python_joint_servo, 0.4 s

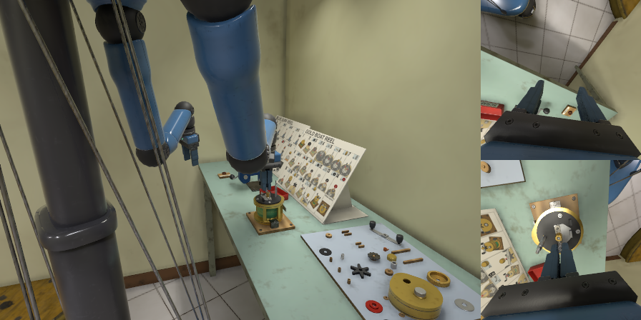R joints -40 28 71 0 -98 -28, 479 119 134, 0 0 -100, -93 37 0, 8. L joints 43 7 105 0 -104 -45, 389 504 163, 11 10 -99, 2 99 10, 64. Torso joints 787. Base. Camera -166 -581 527, 58 76 -30, 79 -61 -3
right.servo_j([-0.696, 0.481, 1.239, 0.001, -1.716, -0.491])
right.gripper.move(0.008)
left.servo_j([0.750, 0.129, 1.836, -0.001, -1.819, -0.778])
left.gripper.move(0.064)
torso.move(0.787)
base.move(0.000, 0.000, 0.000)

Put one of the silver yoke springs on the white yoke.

right.servo_j([-0.696, 0.480, 1.211, 0.001, -1.687, -0.491])
right.gripper.move(0.006)
